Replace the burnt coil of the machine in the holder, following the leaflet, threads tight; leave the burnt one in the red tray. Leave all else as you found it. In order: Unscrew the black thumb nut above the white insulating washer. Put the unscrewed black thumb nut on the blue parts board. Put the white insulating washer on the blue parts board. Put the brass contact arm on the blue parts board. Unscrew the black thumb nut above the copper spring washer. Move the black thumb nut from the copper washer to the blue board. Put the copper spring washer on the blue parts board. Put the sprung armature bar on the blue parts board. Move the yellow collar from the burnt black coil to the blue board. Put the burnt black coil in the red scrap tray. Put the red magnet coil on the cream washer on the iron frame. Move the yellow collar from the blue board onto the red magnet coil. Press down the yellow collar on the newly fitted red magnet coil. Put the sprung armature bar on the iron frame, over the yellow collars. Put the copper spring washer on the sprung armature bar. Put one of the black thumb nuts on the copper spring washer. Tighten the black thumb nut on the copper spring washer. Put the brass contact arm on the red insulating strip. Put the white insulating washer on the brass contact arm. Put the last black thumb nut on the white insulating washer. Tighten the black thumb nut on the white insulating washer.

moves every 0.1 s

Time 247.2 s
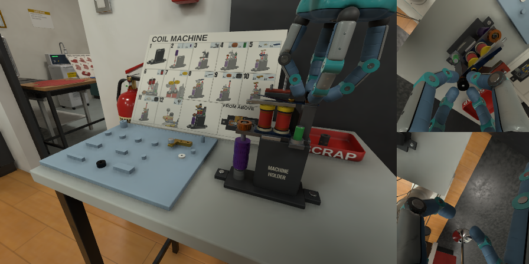C525 R587497278500600500575500434030t500479611i594500611m500522611r407500611e626440217 L537514307496600507408493539017t500515623i515500623m500484624r484500624e468457311 E522524

L500499500500504501500t500495500i495500500m500506500r505500500
L500498499500508501500t500497498i494500497m500506497r506500497
L500498499500515501500t500493496i490500494m500511494r511500494
L500499499499523501500t500491495i486500492m500514492r514500492
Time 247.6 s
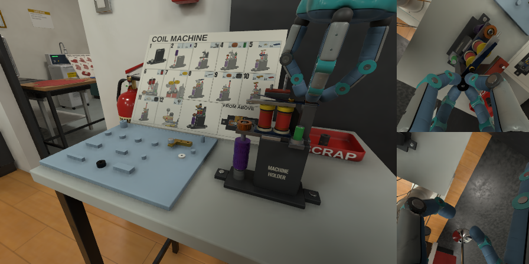C525 R587497278500600500575500434030t500479611i594500611m500522611r407500611e626440217 L537514307495600507416492554011t500513623i512500622m500488623r487500623e468457311 E522524

L500498499498536502500t500491495i487500493
L500498499498547503500
L500498499498552503500t500491495m500513493r513500493
L499497499498553503500i486500492m500514492r514500492
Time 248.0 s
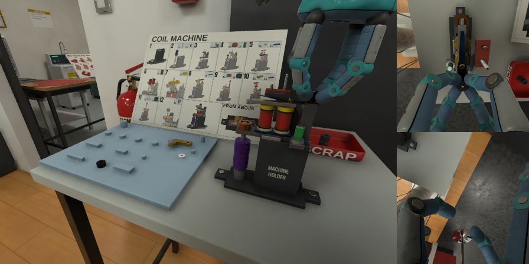C525 R587497278500600500575500434030t500479611i594500611m500522611r407500611e626440217 L537515307496600507462492592010t500512622i512500622m500488623r488500622e468459311 E522524

L499497499498554503500t500490495
L500498499498554504500
L500498499498554504500
L499497499498553503500
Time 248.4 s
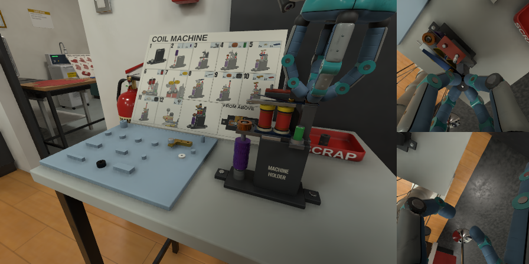C525 R587497278500600500575500434030t500479611i594500611m500522611r407500611e626440217 L537515307495600507550496587010t500512622i512500622m500488623r488500622e468461312 E522524

L499497499498553503500
L500498499498553504500
L500497499498553504500
L499497499498553503500t500494497i491500495m500510495r509500496
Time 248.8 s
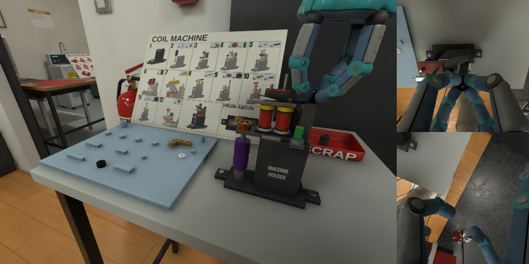C525 R587497278500600500575500434030t500479611i594500611m500522611r407500611e626440217 L537514307495600507597503525010t500512622i512500622m500488623r488500622e468462312 E522524

L499497499498553503500t500493496i489500494m500511494r510500495
L500497499498553504500t500492495i487500493m500513492r512500493
L500498499498553504500t500493496i489500494m500512493r511500494
L500498499497553503500t500492495i487500493m500513492r513500493
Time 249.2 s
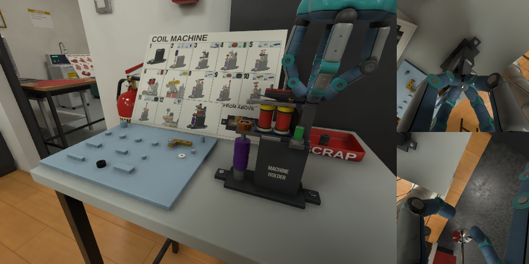C525 R587497278500600500575500434030t500479611i594500611m500522611r407500611e626440217 L537515307495600508585508448010t500512622i512500622m500488623r488500622e468464312 E522524

L499497499497553503500t500491495i486500492m500515491r514500492
L500497499498553503500
L500497499498554503500
L500497499498553504500
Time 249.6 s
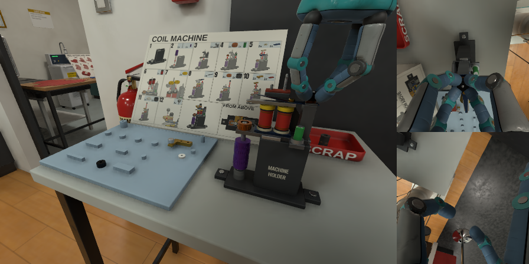C525 R587497278500600500575500434030t500479611i594500611m500522611r407500611e626440217 L537515307496600507521508402010t500512622i511500622m500488622r488500622e468465312 E522524

L500497499498553504500
L500497499498554503500
L499497499498553503500
L500497499498553503500
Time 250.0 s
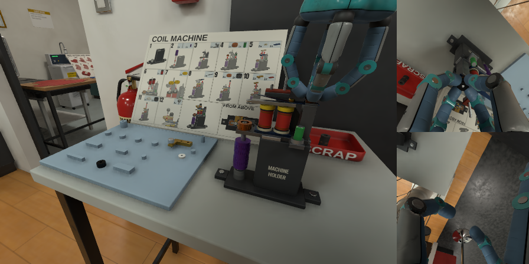C525 R587497278500600500575500434030t500479611i594500611m500522611r407500611e626440217 L537515307496600507444504417010t500512622i511500622m500488622r488500622e468466312 E522524

L500497499498553504500
L500497499498553504500
L500497499498554503500
L500497499498550503500
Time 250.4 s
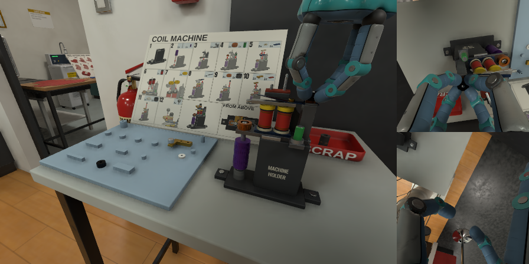C525 R587497278500600500575500434030t500479611i594500611m500522611r407500611e626440217 L537515307496600507404498473010t500512622i511500622m500488622r488500622e468466313 E522524

L500497499499531502500
L500497499500511501500
hold
hold
L500497499500499500500t500495498i493500497m500507497r507500497
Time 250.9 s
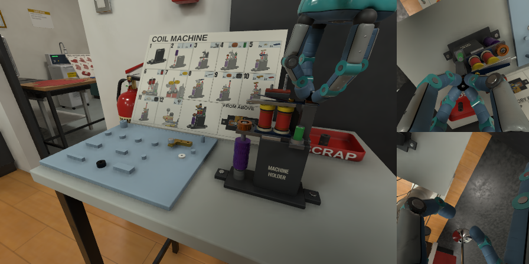C525 R587497278500600500575500434030t500479611i594500611m500522611r407500611e626440217 L537515307495600507400495501010t500512622i511500622m500488622r488500622e468467313 E522524

L500497499500498500500t500499500i499500500m500501500r501500500
L500497499500497500500t500501500i501500500m500499500r499500500
L499497499500495500500t500502499i503500499m500497499r497500499
L499495499501493499500t500502499i502500499
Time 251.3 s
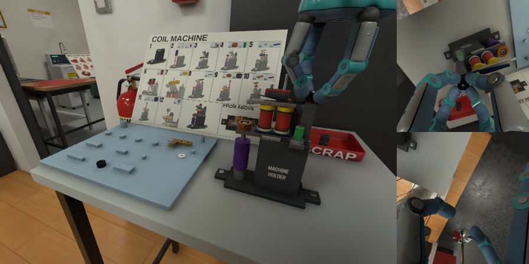C525 R587497278500600500575500434030t500479611i594500611m500522611r407500611e626440217 L537514307495600507400496496014t500514623i514500622m500487623r486500623e468466312 E522524

L499493499501491499500
L500493499501486499500i502500500m500498500r498500500
L500493499501480499500t500502501i502500501m500498501r498500501
L499495499501467498500i502500501m500498501r498500501
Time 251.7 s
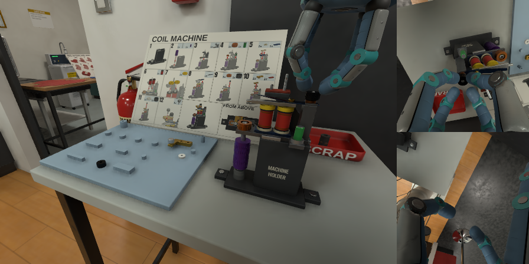C525 R587497278500600500575500434030t500479611i594500611m500522611r407500611e626440217 L537512307496600508403498474018t500516622i516500622m500484622r484500622e468465312 E522524

L499497499502454497500t500502501i502500501m500498501
L499499500502448497500
L500499499502447496500
L500499499502447496500
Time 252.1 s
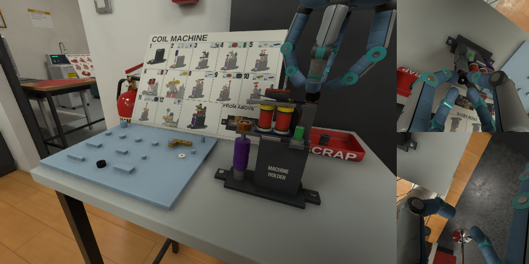C525 R587497278500600500575500434030t500479611i594500611m500522611r407500611e626440217 L537511307496600507446504416021t500517623i517500623m500483623r483500623e468464312 E522524

L499498499502447497500
L499498499502447497500
L500499499503447496500
L500499500503446496500
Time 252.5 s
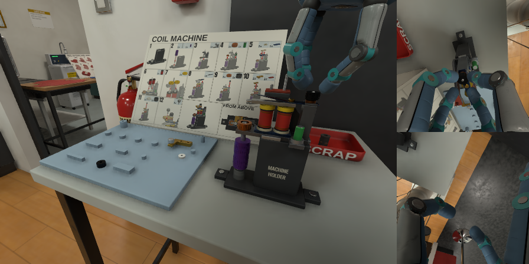C525 R587497278500600500575500434030t500479611i594500611m500522611r407500611e626440217 L537511307496600507512508401021t500517623i517500623m500483623r483500623e468462312 E522524

L499498500502447497500
L499498499502448497500
L500499499503447497500
L500499499503447496500
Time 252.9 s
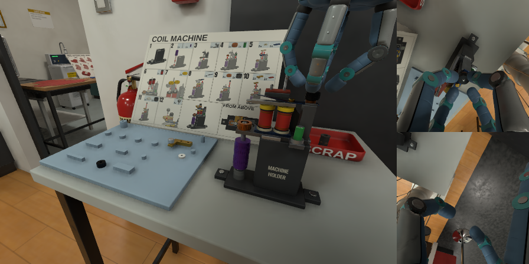C525 R587497278500600500575500434030t500479611i594500611m500522611r407500611e626440217 L537511307495600507585508449021t500517623i517500623m500483623r483500623e468461312 E522524

L500499499502446496500
L499499499502447497500e500500500
L499498499502447497500
L500498499503447496500
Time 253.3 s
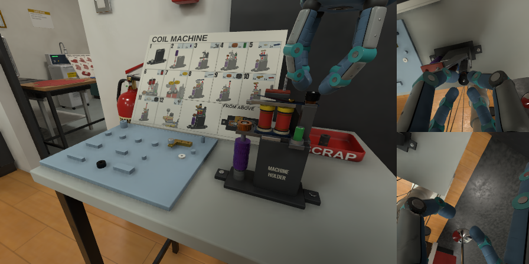C525 R587497279500600500575500434030t500479611i594500611m500522611r407500611e626440217 L537511307495600507599503517021t500517623i517500623m500483623r483500623e468460312 E522524

L500499499503447497500
L499499499502448497500
L500499499502447496500
L500498499503447496500
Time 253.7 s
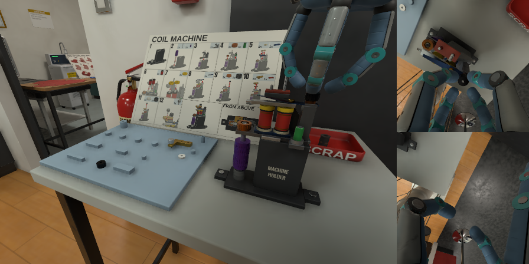C525 R587497278500600500575500434030t500479611i594500611m500522611r407500611e626440217 L537512307496600507548496588021t500517623i517500623m500483623r483500623e468458311 E522524

L499498499503447497500
L499499499502447497500
L500499499502447496500
L500498499502447496500
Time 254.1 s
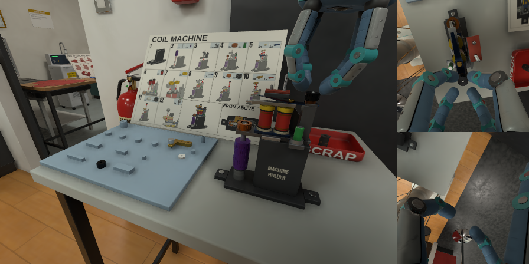C525 R587497278500600500575500434030t500479611i594500611m500522611r407500611e626440217 L537511307496600507471492595021t500517623i517500623m500483623r483500623e468456311 E522524

L499499499502447497500
L499500499502447497500
L500502500503451497500
L500505500502470498500
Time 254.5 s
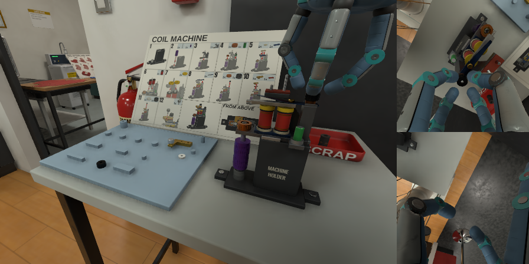C525 R587497278500600500575500434030t500479611i594500611m500522611r407500611e626440217 L537512307495600508412492546021t500517623i517500623m500483623r483500623e468454310 E522524

L500506498500490499500
L499504499
L499501499500500500500
hold
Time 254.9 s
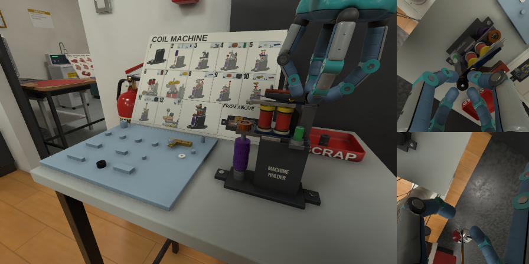C525 R587497278500600500575500434030t500479611i594500611m500522611r407500611e626440217 L537514307496600507408493538021t500517623i517500623m500483623r483500623e468455310 E522524

hold
L500498499500501500500t500496500i496500500m500503500r504500500
L500498500500502500500t500495500m500504500
L500499499500504500500t500495500i495500500m500504500r505500500
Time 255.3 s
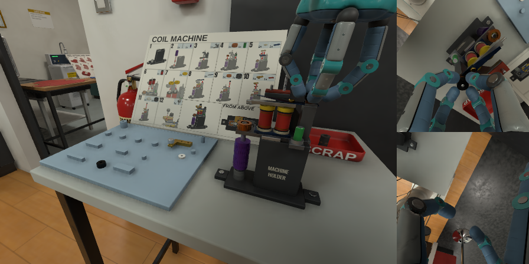C525 R587497278500600500575500434030t500479611i594500611m500522611r407500611e626440217 L537514307496600507408493539017t500515623i515500623m500484623r485500623e468455310 E522524

L499499499500507501500t500498500i498500500r502500500
L499499499499515501500t500497498i495500498m500505498r505500498
L500499499499524501500t500493496i490500495m500510495r510500495
L500499499499536502500t500490494i486500492m500514492r514500491
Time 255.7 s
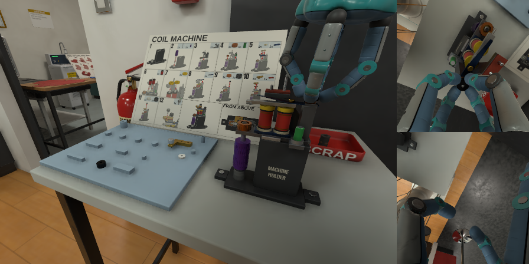C525 R587497278500600500575500434030t500479611i594500611m500522611r407500611e626440217 L537514307496600507419492559012t500513623i513500623m500487623r487500623e468455310 E522524

L500498499498547503500t500491495r514500492
L500498499498552504500r513500493
L499498499498553503500t500491495i487500492m500513493r513500493
L499498499498553503500i486500492
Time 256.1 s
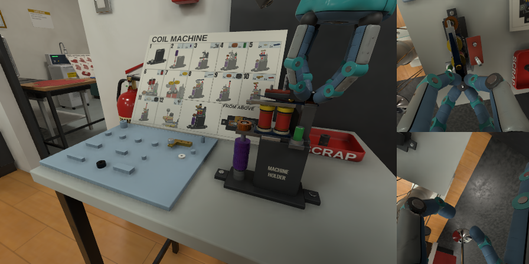C525 R587497278500600500575500434030t500479611i594500611m500522611r407500611e626440217 L537515307496600507481492598010t500512622i512500622m500488622r488500622e468458311 E522524

L499498499498553504500
L499498499498553504500
L499498499498553503500
L499498499498553503500
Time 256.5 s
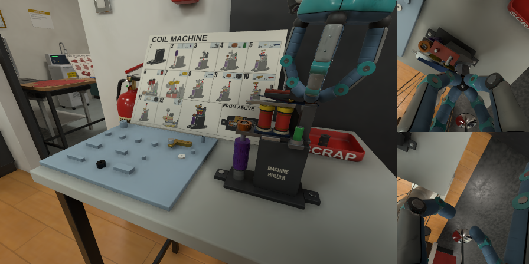C525 R587497278500600500575500434030t500479611i594500611m500522611r407500611e626440217 L537515307496600507566497575010t500512622i512500622m500488622r488500622e468460312 E522524

L499498499498554504500
L499498499498553504500
L499498500498553503500
L499498500498554503500
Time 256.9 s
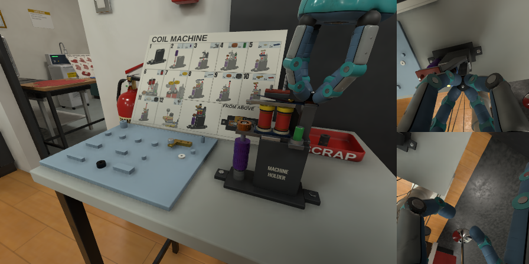C525 R587497278500600500575500434030t500479611i594500611m500522611r407500611e626440217 L537515307496600507600504505010t500511622i512500622m500488622r488500622e468462312 E522524

L499498500498553504500
L499498500498553504500
L499498500498553503500
L499498500498553503500
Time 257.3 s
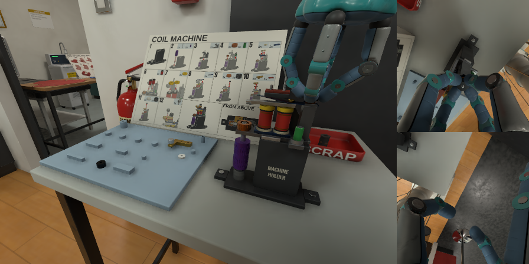C525 R587497278500600500575500434030t500479611i594500611m500522611r407500611e626440217 L537515307496600507572508431010t500511622i512500622m500488622r488500622e468463312 E522524

L499498500498553504500
L500498500498553504500
L500497500498554504500
L500497500498553503500
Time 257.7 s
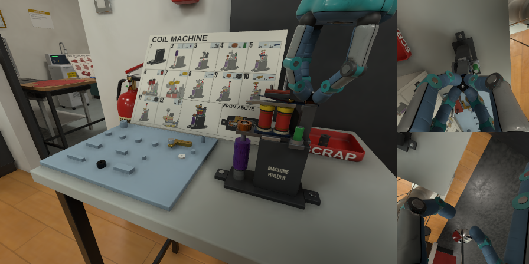C525 R587497278500600500575500434030t500479611i594500611m500522611r407500611e626440217 L537515307495600507500507400010t500511622i512500622m500488622r488500622e468464312 E522524

L500498500498553503500
L500498500498553503500
L500497500498553503500
L500497499498553503500
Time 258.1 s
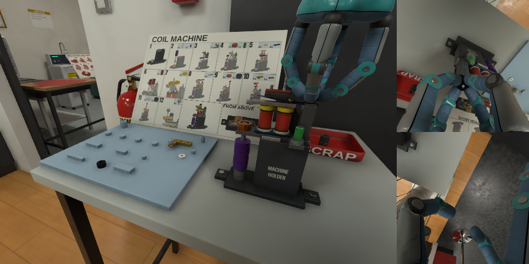C525 R587497278500600500575500434030t500479611i594500611m500522611r407500611e626440217 L537515307496600507429502430010t500512622i512500622m500488622r488500622e468465313 E522524

L500498499498553503500
L500498499498553504500
L500497499498550503500
L500497499499531502500
